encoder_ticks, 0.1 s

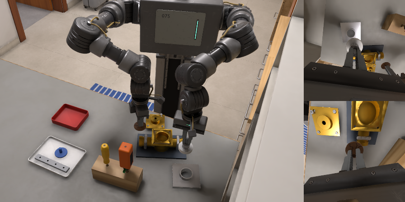R joints 104 17 -118 112 -63 4 -107, 469 -136 122, 0 0 -100, 94 33 0, 10. L joints 109 -5 -121 58 -72 33 -40, 629 55 222, 0 0 -100, -21 -98 0, 8. Torso joints 748. Base. Camera 1359 -41 1094, -73 -4 -69, -9 100 3
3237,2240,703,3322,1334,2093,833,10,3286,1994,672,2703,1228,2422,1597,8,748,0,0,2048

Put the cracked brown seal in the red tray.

3245,2332,671,3391,1343,2059,877,0,3287,1993,671,2701,1228,2423,1596,0,748,0,0,2048
